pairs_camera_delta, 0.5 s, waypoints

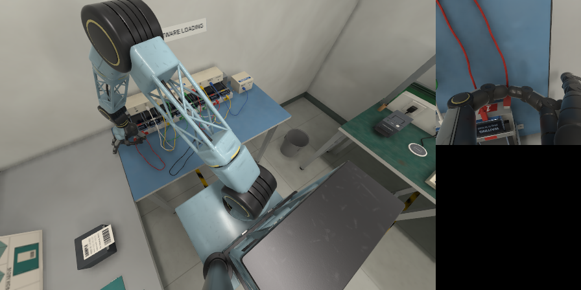R -492 -8 928, -8 55 83, -94 23 -24, 0, tips 0 -12 158, 30 109 168, 0 7 161, -30 115 165. Base. Camera 1630, 0 -53 -85

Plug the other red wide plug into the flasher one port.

position x=+46 y=-38 z=-36 rotation rx=-0.4 ry=-3.0 rz=-4.8 thumb thumb_x=+0 thumb_y=+11 thumb_z=-7 index index_x=+0 index_y=-5 index_z=+3 middle middle_x=+0 middle_y=-17 middle_z=-11 ring ring_x=+0 ring_y=-10 ring_z=+6 | base forward=+0 left=+0 turn_left=+0.0
